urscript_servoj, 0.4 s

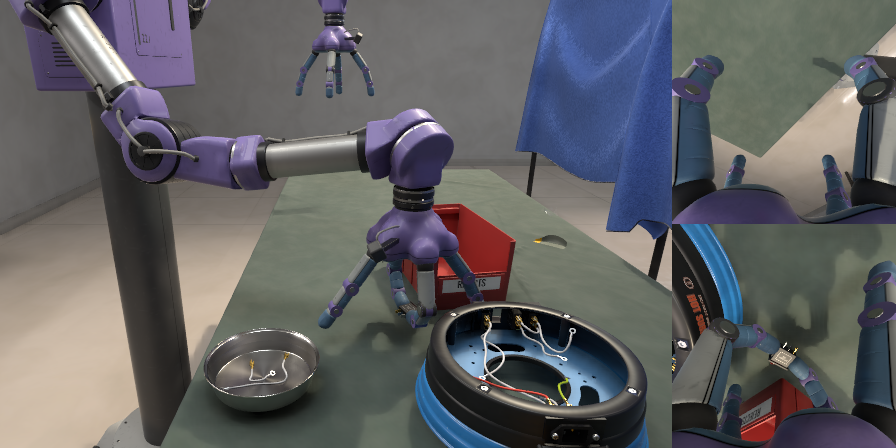R joints 33 12 65 50 -120 -73, 663 -379 781, 1 -2 -100, -32 95 -2, 23, tips 0 -21 162, 132 0 169, 0 22 162, -122 0 174. L joints -11 129 122 -81 71 -81, 444 406 1091, 0 0 -100, 0 -100 0, 195, tips 0 110 179, 110 0 179, 0 -110 179, -110 0 179. Camera 632 -1030 1152, -12 94 -32, 99 13 0
servoj([0.5708, 0.2031, 1.1267, 0.8665, -2.0967, -1.2691]) # right
rq_move(225) # right
set_thumb([0.000, -0.021, 0.162]) # right
set_index([0.132, 0.000, 0.169]) # right
set_middle([0.000, 0.022, 0.162]) # right
set_ring([-0.122, 0.000, 0.174]) # right
servoj([-0.2004, 2.2561, 2.1281, -1.4052, 1.2353, -1.4210]) # left
rq_move(0) # left
set_thumb([0.000, 0.110, 0.179]) # left
set_index([0.110, 0.000, 0.179]) # left
set_middle([0.000, -0.110, 0.179]) # left
set_ring([-0.110, 0.000, 0.179]) # left

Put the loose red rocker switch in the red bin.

servoj([0.5746, 0.2052, 1.1302, 0.8770, -2.1123, -1.2605]) # right
rq_move(244) # right
set_thumb([0.000, -0.019, 0.161]) # right
set_middle([0.000, 0.019, 0.160]) # right
set_ring([-0.121, 0.000, 0.175]) # right
